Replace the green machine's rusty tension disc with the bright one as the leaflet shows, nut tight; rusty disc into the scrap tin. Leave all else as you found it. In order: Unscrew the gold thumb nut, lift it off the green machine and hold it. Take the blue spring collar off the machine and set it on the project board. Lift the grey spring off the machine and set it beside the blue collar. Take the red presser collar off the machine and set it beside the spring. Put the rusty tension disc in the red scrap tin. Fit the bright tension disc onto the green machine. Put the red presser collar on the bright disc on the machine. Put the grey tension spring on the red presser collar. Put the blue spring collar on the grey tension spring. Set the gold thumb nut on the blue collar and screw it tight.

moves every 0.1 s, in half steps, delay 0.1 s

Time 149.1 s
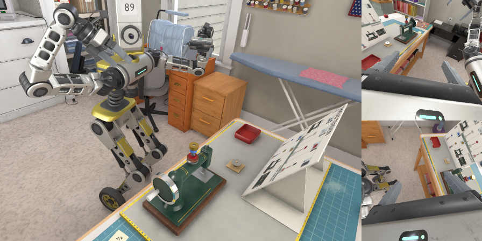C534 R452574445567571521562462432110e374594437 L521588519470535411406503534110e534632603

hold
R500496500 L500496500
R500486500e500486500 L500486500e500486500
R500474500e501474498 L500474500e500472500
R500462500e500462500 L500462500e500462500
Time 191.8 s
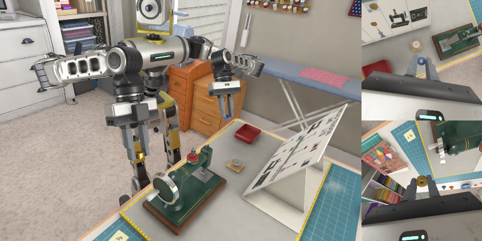C534 R480594346517589458575516564027e412568403 L551616430517584448405500468021e589592505

L518604527
L513606519500498500500
L509606518
L507602515500500500500
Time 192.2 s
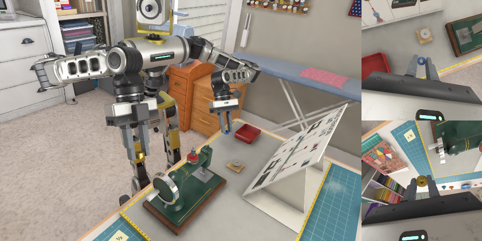C534 R480594346517589458575516564027e412568403 L554639436518584449406500467021e590602517

L507582511
L506558508
L502540505
L499526502
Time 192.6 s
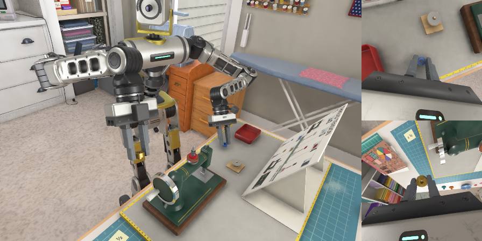C534 R480594346517589458575516564027e412568403 L556656438518584449406500467021e589610523

L500512500
L500504500500500500515
hold
hold
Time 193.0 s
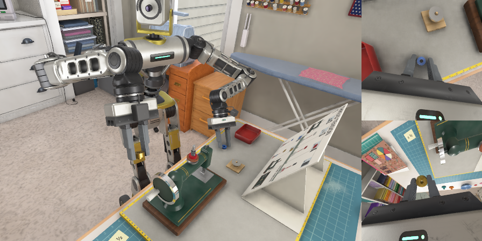C534 R480594346517589458575516564027e412568403 L555658438518584449406500467036e588611524

hold
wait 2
L500476500e508484496
L498450499500502500500
L496424494500508500500
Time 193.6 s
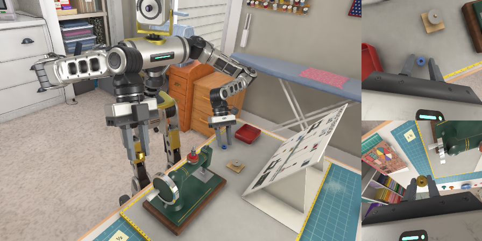C534 R480594346517589458575516564027e412568403 L556655438518584448406500467036e589610524

L493404489500514500500
L490394486500520500500
L487392483500522500497
L486392480500522500500
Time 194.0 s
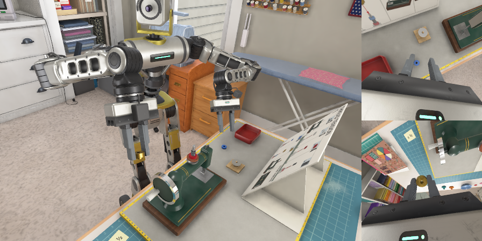C534 R480594346517589458575516564027e412568403 L554633436512584447402500479036e592602521

L484396478500520500500e503446467
L477402467500520500500
L469408454500518500500
L460424438500516500500
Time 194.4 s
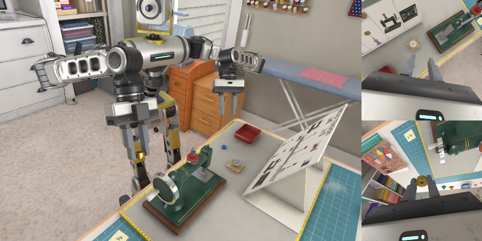C534 R480594346517589458575516564027e412568403 L549611429503584445400500494033e592590513

L452442424500514500500
L446460416500508500500
L446476412500504500500
L445490407
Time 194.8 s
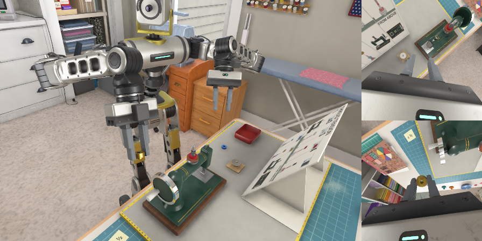C534 R480594346517589458575516564027e412568403 L538599412498584446400500503033e584583494

L443500407498502499500
L443506407
L443506407
L445508407
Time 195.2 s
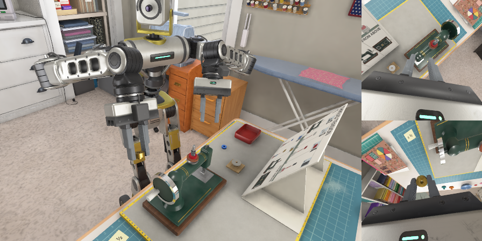C534 R480594346517589458575516564027e412568403 L525599392498584446400500504033e568579478

L449510413
L464516437
L480522466
L494516485
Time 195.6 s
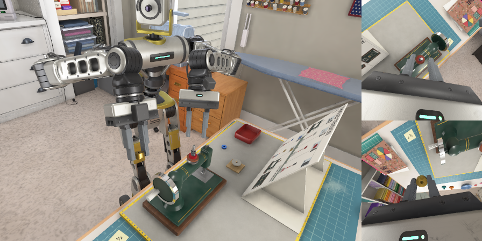C534 R480594346517589458575516564027e412568403 L515601376498584446400500504033e550576467

hold
hold
R500500500
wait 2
L500514500
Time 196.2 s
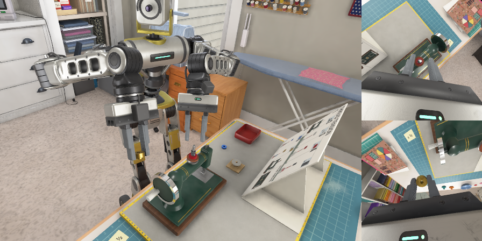C534 R480594346517589458575516564027e412568403 L515603375498584446400500504033e549577466

L500528500
L502538501
L502542501
L500538500
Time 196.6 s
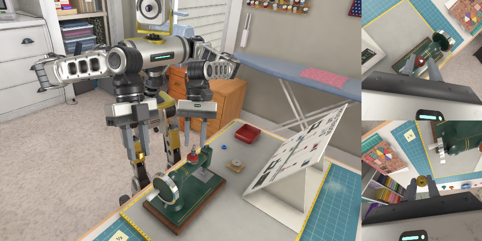C534 R480594346517589458575516564027e412568403 L515609375498584446400500504033e550580467

L500528500
L500514500
L500504500
hold
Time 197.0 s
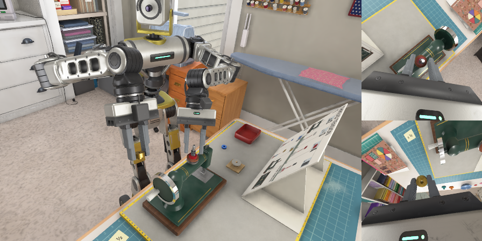C534 R480594346517589458575516564027e412568403 L515614375498584446400500504033e551583467

L500500500500500500477
hold
hold
hold
hold
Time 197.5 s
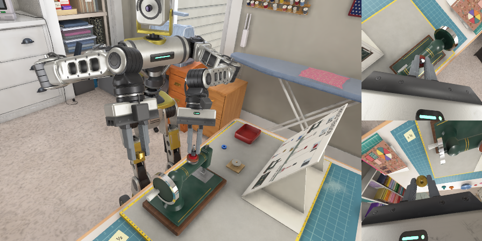C534 R480594346517589458575516564027e412568403 L515614375498584446400500504013e551583467

L500500500500500500497
L500500500500500500506
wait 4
L500486500
L500470500
L500452500
L502444505
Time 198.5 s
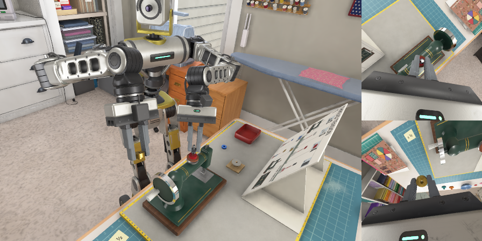C534 R480594346517589458575516564027e412568403 L515611375498584446400500504013e550581467

L516450529500494500500
L534464554500490500500
L548482576499488502500
L554498590501486503500
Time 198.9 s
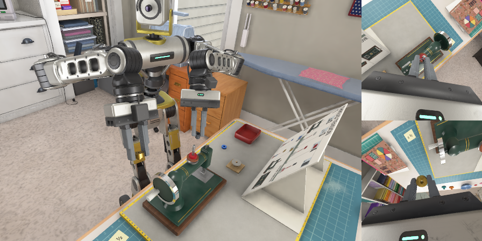C534 R480594346517589458575516564027e412568403 L519601381500584445400500500013e556576470

L556508595502484501500
L558512596503484499500
L557522593502484501500
L554538590502484501500
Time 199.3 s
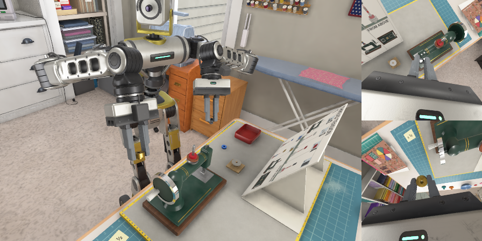C534 R480594346517589458575516564027e412568403 L531601401506583445401500489013e573579482

L547558579502488501500
L540576569502490501500
L531592553502492501500
L521600537
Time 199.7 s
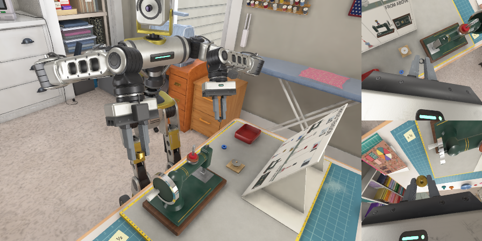C534 R480594346517589458575516564027e412568403 L542613419511584446402500479013e585587497

L514606526
L509608518
L506608513
L506602513
